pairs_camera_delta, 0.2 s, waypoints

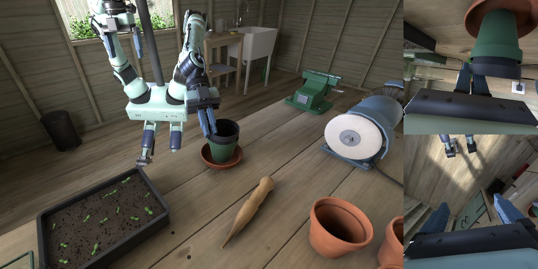R -267 -285 692, 4 82 58, 99 5 -13, 94. L 23 -8 525, 23 91 -34, 97 -18 16, 10. Camera 411, -4 -82 -58

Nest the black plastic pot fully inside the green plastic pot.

R: position x=+0 y=+0 z=+0 | L: position x=+0 y=-1 z=-1 rotation rx=+0.2 ry=+0.0 rz=+0.0 grip=-2
